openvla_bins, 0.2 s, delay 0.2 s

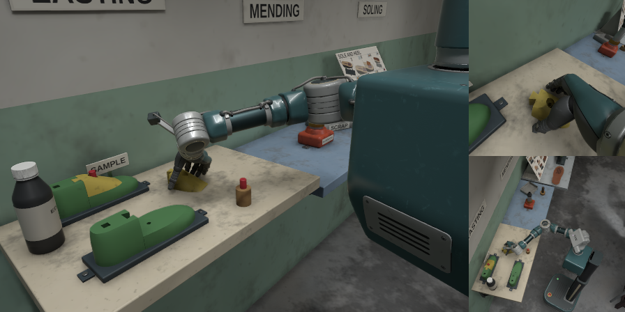R -146 57 907, -38 79 48, 35 -36 86, 88, tips 15 -5 124, 21 98 127, 4 98 126, -13 100 122, -28 99 105. Base. Camera 413, -4 -93 -38

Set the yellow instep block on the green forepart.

128 128 128 128 128 128 203 128 135 128 128 132 128 128 121 128 128 121 128 128 123 130 128 128 128
